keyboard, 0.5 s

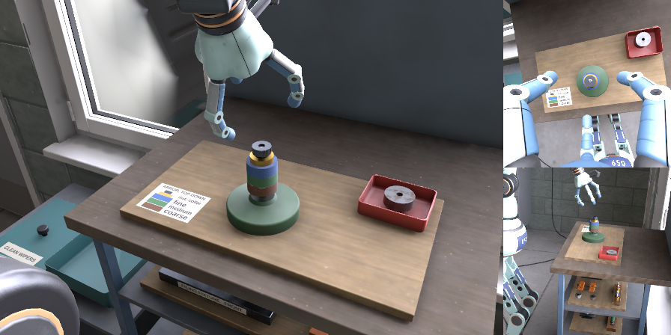R -7 264 565, 19 89 42, 40 32 -86, 99, tips 0 -58 147, 50 29 147, -50 29 147. Base. Camera 494, -2 55 83, 100 3 0

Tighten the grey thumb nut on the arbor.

> a8 r18 s12 i7 l3
